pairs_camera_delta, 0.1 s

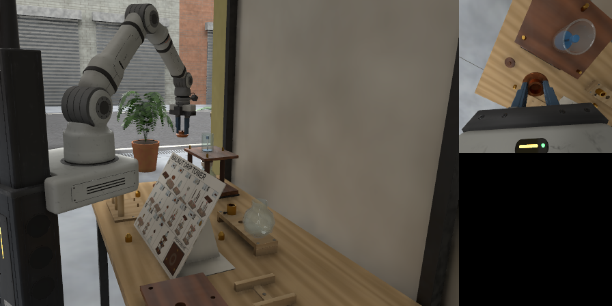R -210 -97 1679, -4 98 22, 90 13 -43, 31. Base. Camera 1293, 3 -97 -22

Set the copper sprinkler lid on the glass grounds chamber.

position x=+34 y=-46 z=+3 rotation rx=+0.0 ry=+0.0 rz=-0.1 grip=-6 | base forward=+0 left=+0 turn_left=+0.0
